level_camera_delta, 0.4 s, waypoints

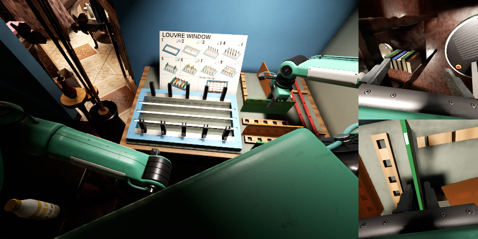R 429 621 520, 0 100 0, 8 0 100, 24. L -160 622 124, -48 87 -3, 82 44 -36, 110. Base. Head -24 56. Camera 712, 0 83 56, 100 0 0

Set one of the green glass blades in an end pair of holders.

R501513500500500500500 L500500500 B500500500 E500500
